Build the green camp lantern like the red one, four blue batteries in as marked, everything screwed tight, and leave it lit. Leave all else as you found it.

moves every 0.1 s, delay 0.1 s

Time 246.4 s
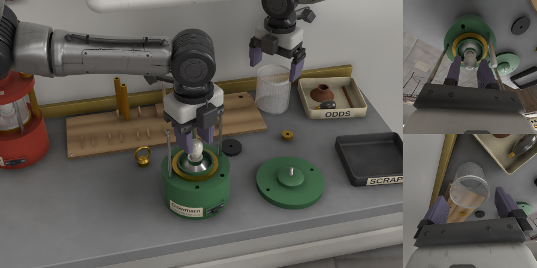C540 R540672510500600500579500439094e600582475 L494661436500600500565500576035e414604426

L500501500500443500500
L500500500501443500500
L500500500501443500500
L501500500500443500500
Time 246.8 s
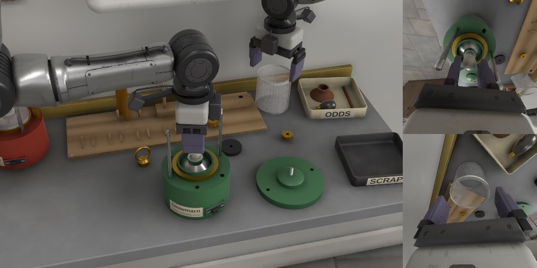C540 R540672510500600500579500439094e600582475 L494661436500600500487500599035e417610408

L500500500500443500500
L501500500500443500500
L500500500500442500500
L500500500500443500500
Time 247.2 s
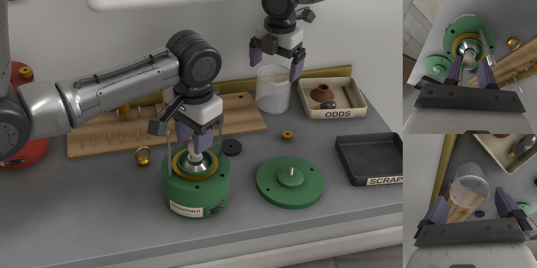C540 R540672510500600500579500439094e600582475 L494661436500600500417500556035e426613391

L500500500500443501500
L501500500500443501500
L501500500501443500500e534497467
L500500500501443500500
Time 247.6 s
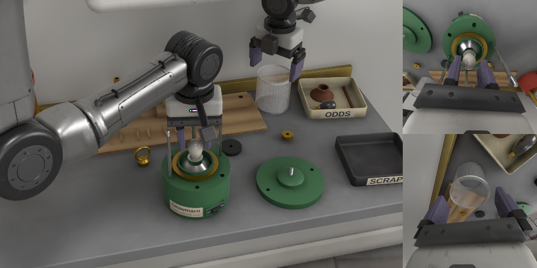C540 R541672510500600500579500439094e600582475 L494661436500600500403500475035e440613375

L500499500500443500500
L501499500500443500500
L501500500501443500500e544487476
L500500500501443501497e539487482
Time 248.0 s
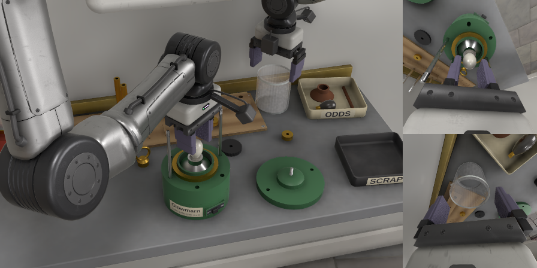C540 R541672510500600500579500439094e600582475 L494661436500600500454500411035e458608363

L500500500500443501500e537487486
L500500501500446500484e527490492
L500500500500464500500
Le504498499
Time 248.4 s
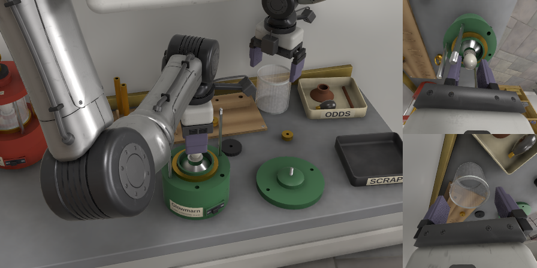C540 R540672510500600500579500439094e600582475 L494662436500600499525499403025e469604359

L500499500500498500500
L500499501501500500493
hold
hold
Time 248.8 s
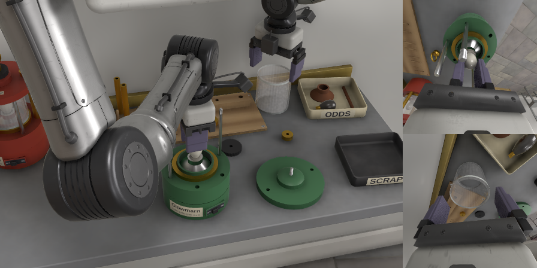C540 R540672510500600500579500439094e600582475 L494661436500600500527500404023e469604358

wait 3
L500499501
hold
hold
L500499502500524500500
L500499502500548500500e458517516
L499500502500559500500
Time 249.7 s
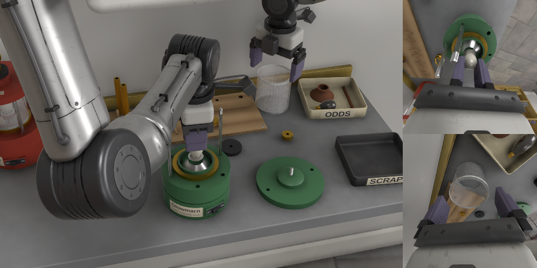C540 R541672510500600500579500439094e600582475 L494661436500600499494499400023e461607362

L499500502501560500500
L501500501500560499500e453512529
L501500501500559499500
L500500501500559500500
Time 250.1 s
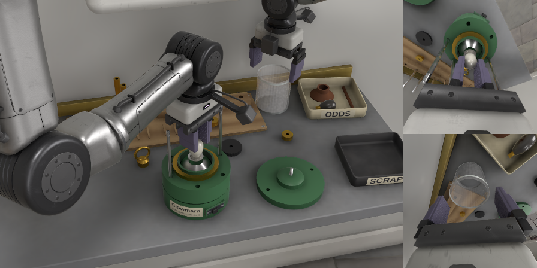C540 R540672510500600500579500439094e600582475 L494661436500600500420500440022e442613374

L501500501500560500500e462503537
L501500500500560500500
L501500500500559500500
L501500499500559500500
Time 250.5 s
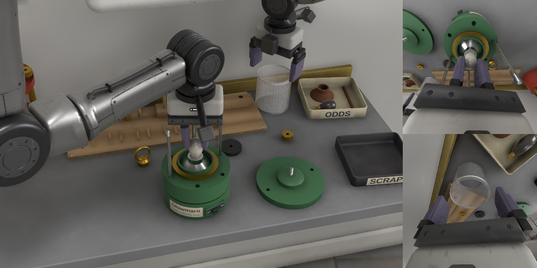C540 R540672510500600500579500439094e600582475 L495661436500600501403500523022e428613389

L501500499500560500500e474495543
L500500500499560500500
L500500500499559500500
L500500499500559500500
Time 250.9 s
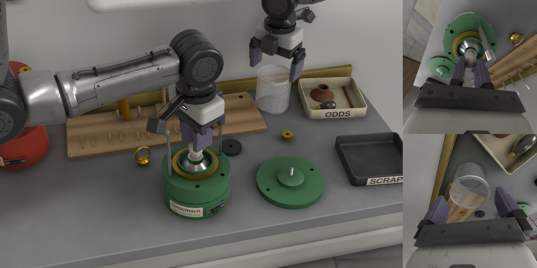C540 R540672510500600500579500439094e600582475 L495661436500600500455500589022e419611407

L500500499501559500500
L499499499501559501500
L499499500500559501500
L500500500500560500500
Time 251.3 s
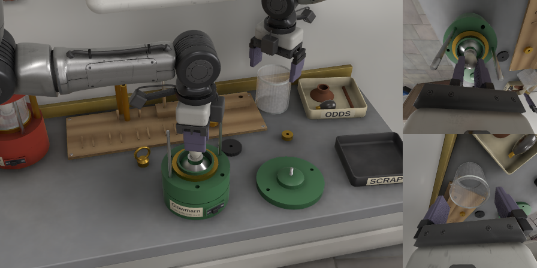C540 R540672510500600500579500439094e600582475 L495662435500600500538500592022e415605424

L500500500500560500500e498480544
L500499500500559500500
L499499500500559500500
L499499500500559499500
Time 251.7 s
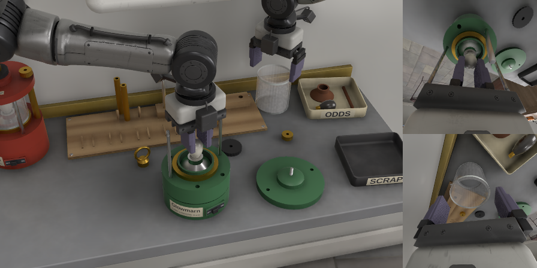C540 R540672510500600500579500439094e600582475 L495662435500600500595500530022e415597441

L499499500500559500500
L500499501500559500500
L500500501500559500500
L499500501500559500500
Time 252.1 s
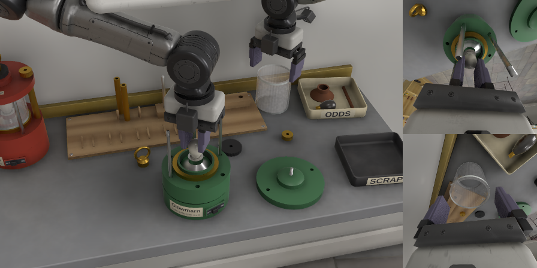C540 R540672510500600500579500439094e600582475 L494662435500600500584500446022e421586457

L499499501500557500500
L500499501500549500500e512486516
L500499501500539500500e500499501
L500500500500528500500e499501499
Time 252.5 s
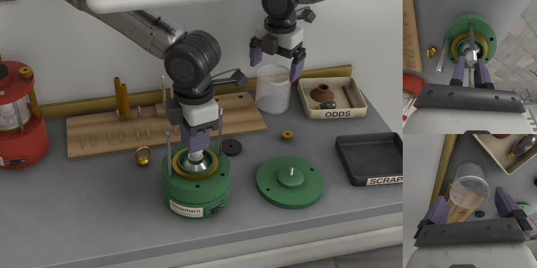C540 R540672510500600500579500439094e600582475 L494662436500600500528500404022e426580465

L500500501500520500500
L501500501500511500500
hold
hold
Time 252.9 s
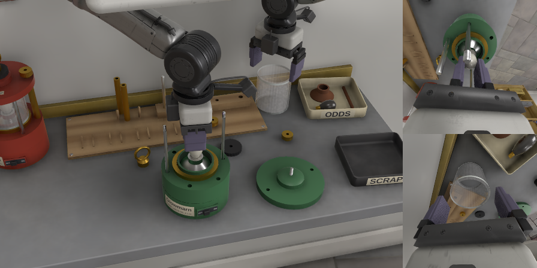C540 R540672510500600500579500439094e600582475 L494662436500600500511500401022e427578466

hold
hold
L501500499
L501500498
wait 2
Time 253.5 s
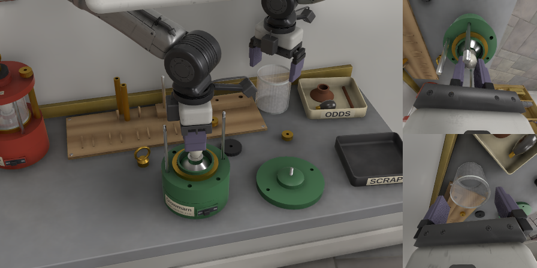C540 R540672510500600500579500439094e600582475 L494662436500600500511500401022e428579466

hold
hold
L501500498499501500511
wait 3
L500500500500501500500
hold
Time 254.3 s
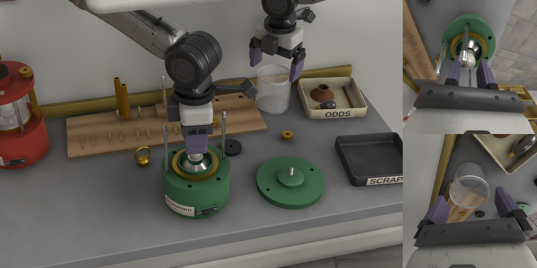C540 R540672510500600500579500439094e600582475 L494662435500600500510500401033e428579466

hold
hold
L498488501500496500509
L495478502500489500500
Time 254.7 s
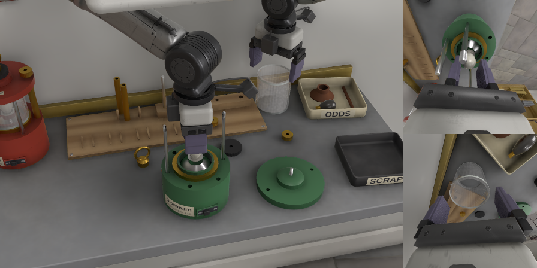C540 R541672510500600500579500439094e600582475 L494660436500600500512500401033e427578466

L488479506500474500500
L482487508500460500500
L480492509500453500500e460512474
L481494510500452500500
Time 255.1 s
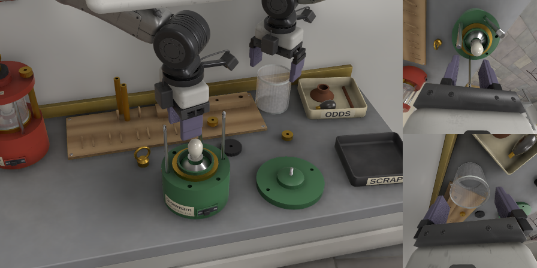C540 R540672510500600500579500439094e600582475 L488653439500600500559500419042e414579461

L484495511500452500500
L487495513500452500500
L492494514500452500500
L498493514500452500500
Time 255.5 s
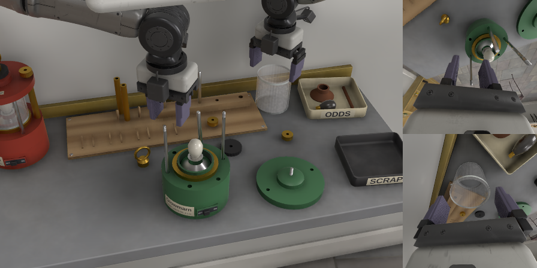C540 R540672510500600500579500439094e600582475 L482651444500600499597500477042e403584450

L507493513500452500500
L513494510500452500500
L517495507501452500500
L519496505501452501500
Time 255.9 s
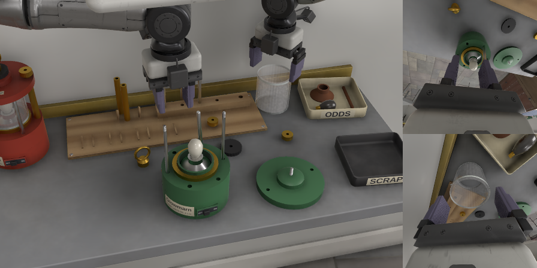C540 R540672510500600500579500439094e600582475 L486648449500600500589500546042e405592442

L522498504500452500500
L523502503500454500500
L518513501500465500500
L512522500500477500500
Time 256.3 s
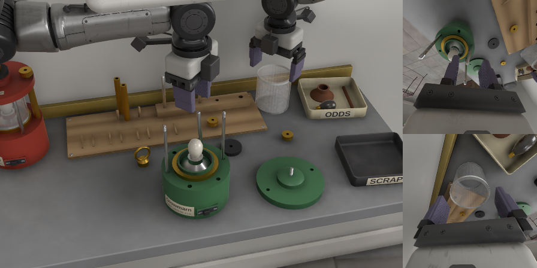C540 R541672510500600500579500439094e600582475 L495649450500600500544500590042e415601433

L505523501500489500500
L502518501501497500466
L500511500
hold
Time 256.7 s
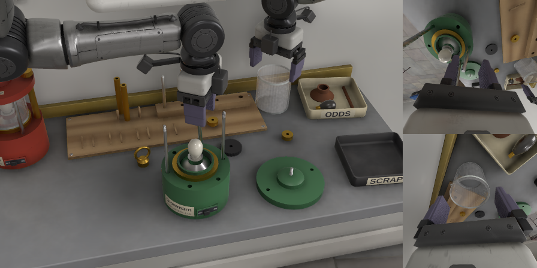C540 R540672510500600500579500439094e600582475 L497657450500600500535500594042e418603430

hold
hold
hold
hold
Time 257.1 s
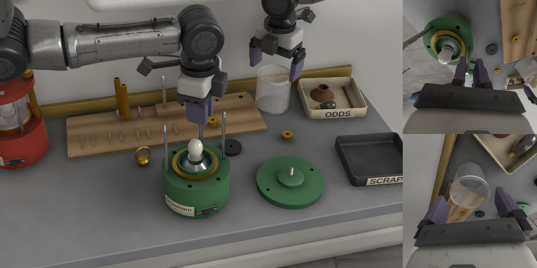C540 R540672510500600500579500439094e600582475 L497657450500600500535500594009e418603430

hold
hold
hold
L500500500500500500509
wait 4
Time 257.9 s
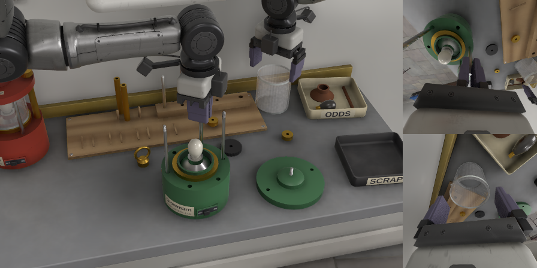C540 R540672510500600500579500439094e600582475 L497657450500600500535500594016e418603430

hold
hold
hold
hold
